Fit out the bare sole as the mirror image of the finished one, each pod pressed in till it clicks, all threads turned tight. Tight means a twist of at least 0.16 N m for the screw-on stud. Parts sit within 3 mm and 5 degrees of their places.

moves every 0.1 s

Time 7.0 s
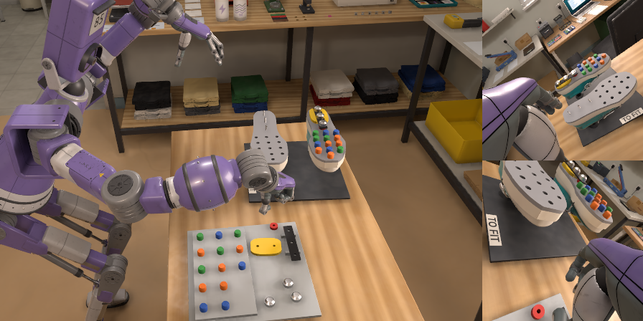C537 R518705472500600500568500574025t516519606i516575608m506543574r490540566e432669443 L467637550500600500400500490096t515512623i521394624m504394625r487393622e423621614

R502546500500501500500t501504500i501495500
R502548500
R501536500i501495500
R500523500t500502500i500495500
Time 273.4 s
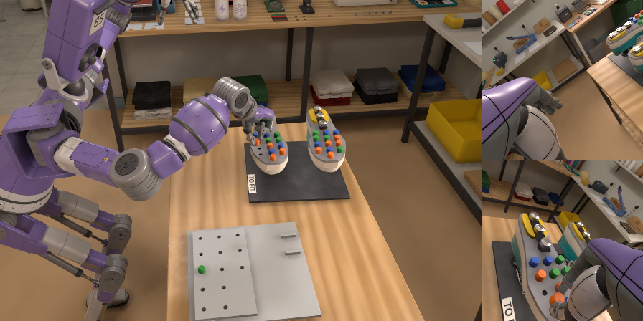C537 R508679514502600502568497574005t515532624i516559625m507545563r490543556e438659451 L443637632500600500400500490096t515512623i521394624m504394625r487393622e382645662

R506506516
R502502505
hold
hold
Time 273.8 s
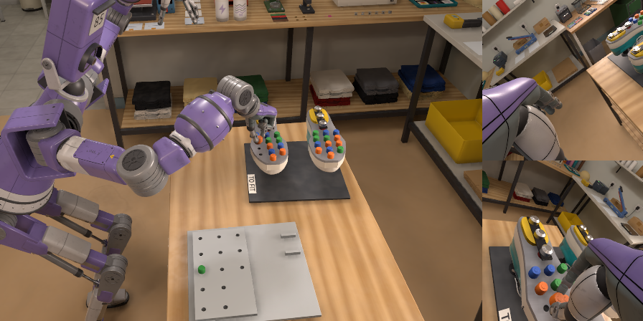C537 R509680519503600503568496573005t515532624i516559625m507545563r490543556e440660454 L443637631500600500400500490096t515512623i521394624m504394625r487393622e382645662

R499507499
R499513499e497503495
R499513499
R500509500
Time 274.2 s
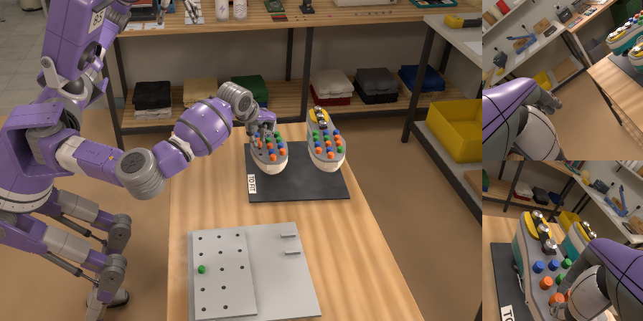C537 R509685518503600503568496573005t515532624i516559625m507545563r490543556e439661453 L443637632500600500400500490096t515512623i521394624m504394625r487393622e382645662

R500507500
R500505500
R500503500
hold
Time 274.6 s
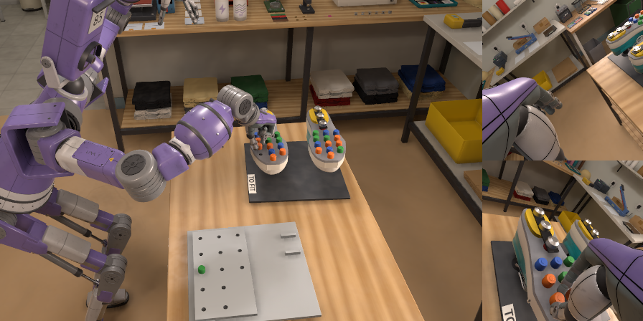C537 R509686519503600503568496573005t515532624i516560625m507545563r490543556e439662453 L443637632500600500400500490096t515512623i521394624m504394625r487393622e382645662

hold
R500503500t503522492i504478491m500500501r500499501
R500505500t505535484i507466482
R500509499t505539480i508462478r500500501
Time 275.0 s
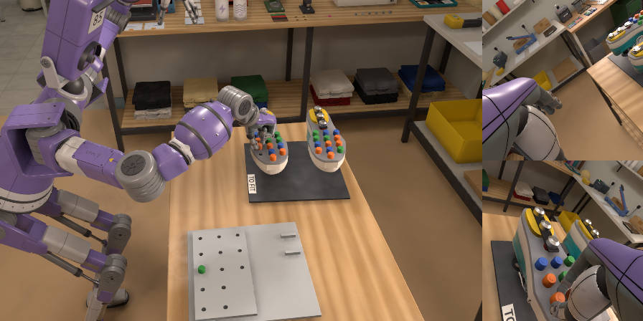C537 R509687519503600503568496573004t515533624i516559625m507545564r490542556e439662452 L443637631500600500400500490096t515512623i521394624m504394625r487393622e382645662

R500514500m499500500r500501500
R500518500i508462477
R500521499499500502500m500500499r500500499
hold
R501520500
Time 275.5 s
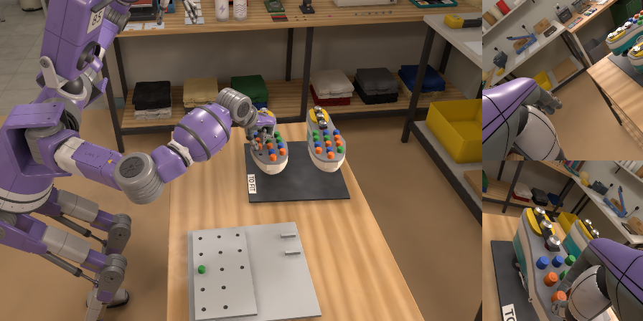C537 R509687518504600504568494573003t515535623i516560625m507545563r490543556e439663452 L442637631500600500400500490096t515512623i521394624m504394625r487393622e382645662

hold
hold
R501510500497499503500t503520493i504478492
R501501501496499504500t501500500i500499500
R501496501497500503500t500499500i499501500
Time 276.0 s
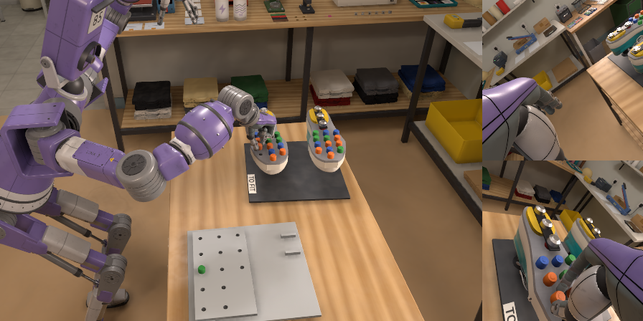C537 R509687518501600501567498574005t515533624i517561626m507545563r490543556e440662454 L443637632500600500400500490096t515512623i521394624m504394625r487393622e382645662

R499491499t499499499i499501499
R494483488t499500499i499502499
R489481475t500498500i500502500
R484488463t500491501i499508501m500499504r500499504e480496471
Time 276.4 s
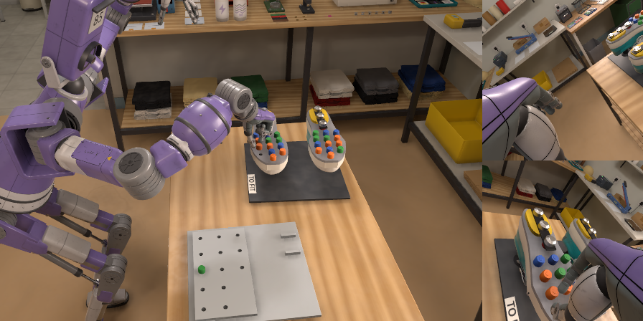C537 R507681513501600500568500574007t514532623i515563625m507545563r490543556e438660451 L443637632500600500400500490096t515512623i521394624m504394625r487393622e382645662

R481497454t501489501i500509500r500497506
R479506450501500500500m500499508r500497507
R479513452i500504500m499499507r500499506
R480518454m499500506
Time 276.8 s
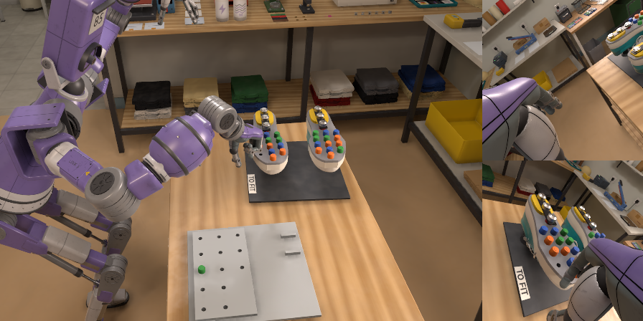C537 R498683493501600501568498574021t515522624i515572625m507543571r490540563e425663435 L443637631500600500400500491096t515512623i521394624m504394625r487393622e382645662

R480521453
R480522453r500500501
R480522453500500500500m500500501r500500501
R480521454
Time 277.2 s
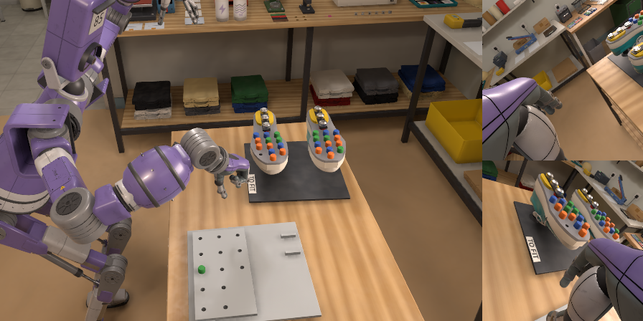C537 R489692472501600501568498574022t515521624i515573626m506543574r490540566e409667424 L443637631500600500400500490096t515512623i521394624m504394625r487393622e382645662

R480522454501500500500
R480522454
R480522453
R480521454500500500500
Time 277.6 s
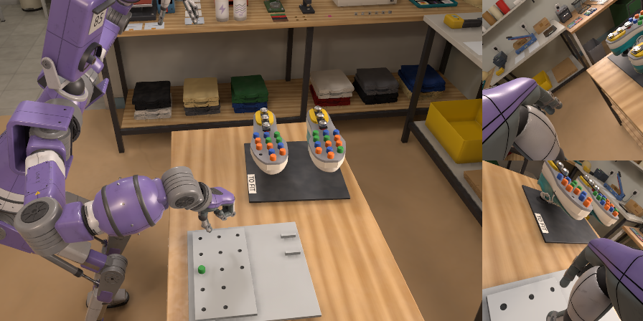C537 R479702452502600502568497574022t515521624i515573626m506543574r490540566e393667418 L443637631500600500400500490096t515512623i521394624m504394625r487393622e382645662

R481521456
R484521463500500500500
R487521470
R493513484500500500500
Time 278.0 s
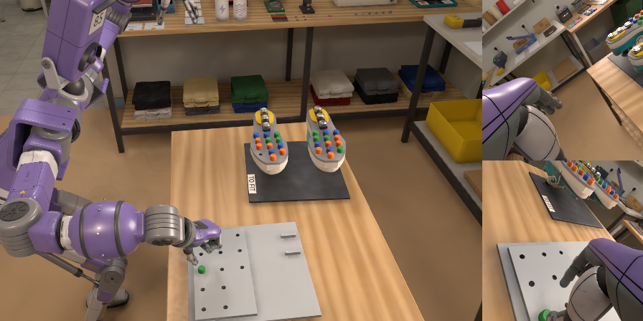C537 R472711435502600503568497574022t515521624i515573626m506543574r490540566e384665416 L443637631500600500400500490096t515512623i521394624m504394625r487393622e382645662

hold
hold
hold
R501508500t500502501i500497500
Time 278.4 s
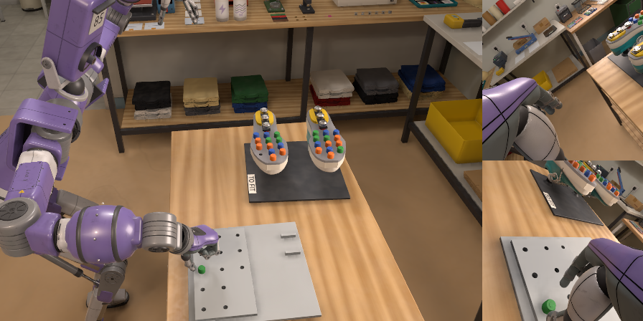C537 R471712434502600503568497574022t515521624i515573626m506543574r490540566e383665416 L443637632500600500400500490096t515512623i521394624m504394625r487393622e382645662

R501515500t500504501i500495500
R500514500t500504500i500495500
R500509500t500506500i500495500
R500505500t500506500i500494500
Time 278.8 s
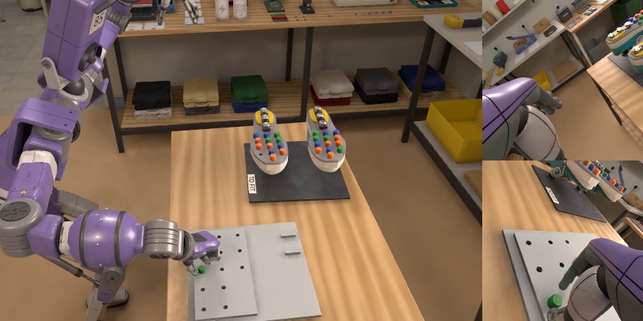C537 R472718434502600502568497574015t515525625i516568626m506543574r490540566e384665416 L443637631500600500400500490096t515512623i521394624m504394625r487393622e382645662

Ri500494500
R500501500t500505500i500494500
Rt499505500i500494500
Rt499505500i500494500
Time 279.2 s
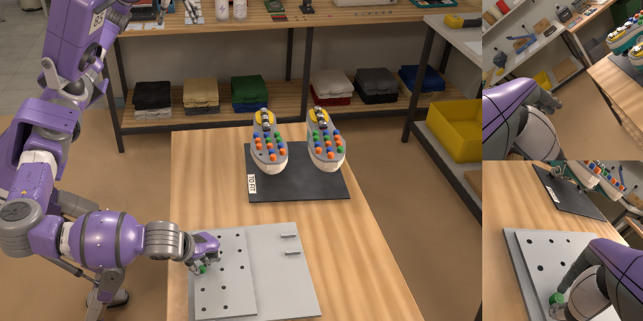C537 R472718434502600502568497574006t515531625i516562626m506543574r490540566e384665416 L443637631500600500400500490096t515512623i521394624m504394625r487393622e382645662

Rt500503499i500496499
Rt501508497i501492497m500500498r500500498
Rt501513495i502488495m500500497r500500497
R500500500t501514495i502487495m500500497r500500497
R500497500t501514496m500500497r500500497
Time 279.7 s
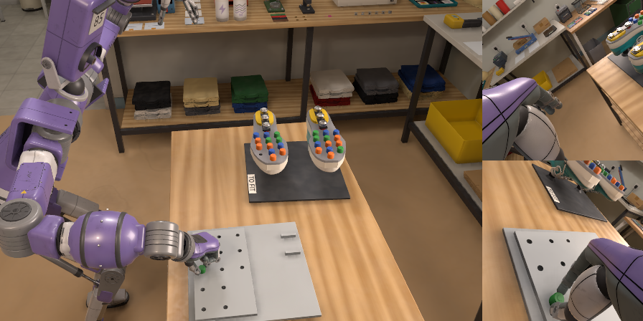C537 R472718434502600502568497574005t515532624i516560625m506544572r490540563e384665416 L443637631500600500400500490096t515512623i521394624m504394625r487393622e382645662

R500493500m500500497r500500497
R500487500m500500497r500500497
R501482503m500500497r500500497
R508480516
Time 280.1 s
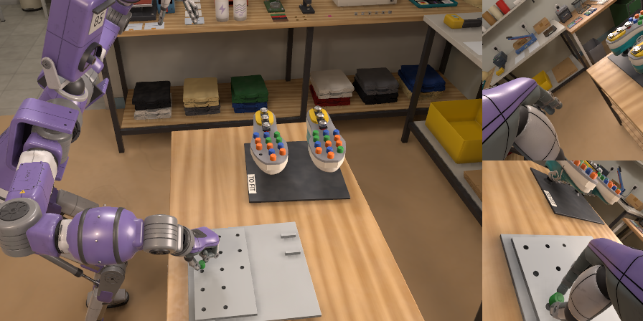C537 R472713434502600502568497574005t515532624i516560625m506544568r490540559e383665416 L443637631500600500400500490096t515512623i521394624m504394625r487393622e382645662

R516481531t502514496m500500497r500501497
R519481539
R520480541m500500497
R520479542m500500497r500501499
